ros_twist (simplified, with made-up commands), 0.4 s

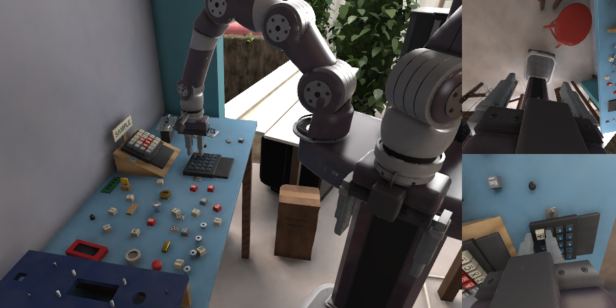R 125 -589 37, 0 -1 -100, -54 84 -1, 28. L 332 56 250, 0 0 -100, 0 -100 0, 94. Base. Camera 690 122 585, -61 -59 -53, -69 72 -1

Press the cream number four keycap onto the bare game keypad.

right_twist: {linear: {x: 0.000, y: 0.000, z: 0.012}, angular: {x: 0.00, y: 0.00, z: 0.00}}
right_gripper: {position: 0.028}
left_twist: {linear: {x: 0.000, y: 0.000, z: 0.000}, angular: {x: 0.00, y: 0.00, z: 0.00}}
left_gripper: {position: 0.094}
cmd_vel: {linear: {x: 0.000, y: 0.000}, angular: {z: 0.000}}
